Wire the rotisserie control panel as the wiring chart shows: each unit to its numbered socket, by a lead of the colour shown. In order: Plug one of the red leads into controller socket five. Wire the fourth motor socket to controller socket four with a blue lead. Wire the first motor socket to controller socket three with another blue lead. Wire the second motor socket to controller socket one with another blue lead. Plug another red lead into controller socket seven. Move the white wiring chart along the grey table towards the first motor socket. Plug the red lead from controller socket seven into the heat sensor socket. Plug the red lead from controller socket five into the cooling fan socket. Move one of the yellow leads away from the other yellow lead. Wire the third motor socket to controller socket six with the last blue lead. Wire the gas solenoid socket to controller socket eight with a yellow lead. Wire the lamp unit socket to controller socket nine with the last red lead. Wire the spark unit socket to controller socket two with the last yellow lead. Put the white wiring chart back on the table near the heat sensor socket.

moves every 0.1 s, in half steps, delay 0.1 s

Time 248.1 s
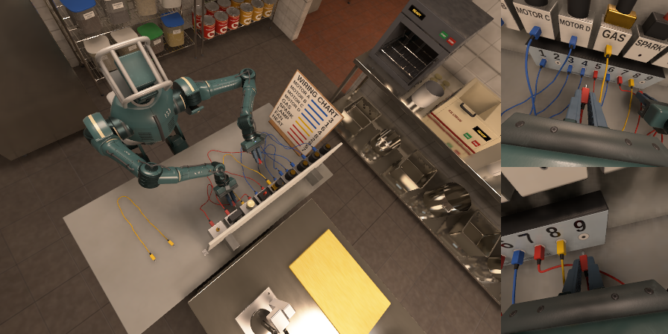C564 R533804333546569443423500437013e442740339 L561775383546568443423500437013e538745489

hold
hold
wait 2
L502500501
hold
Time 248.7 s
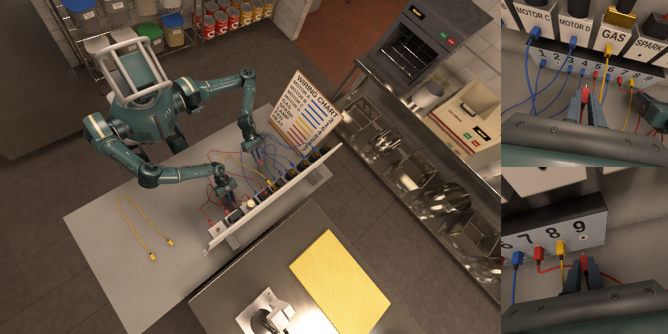C564 R533804332546568443423500437013e442740339 L561775383546568443423500437013e538745489

hold
hold
R503494490
R508488478e500494500
R509488473
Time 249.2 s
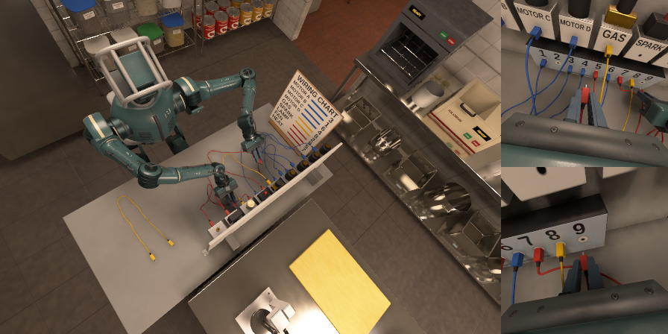C564 R534803331546568443423499437013e442740339 L561775383546568443423500437013e538745489

R510490478
R512496482
R513498484
R513500484
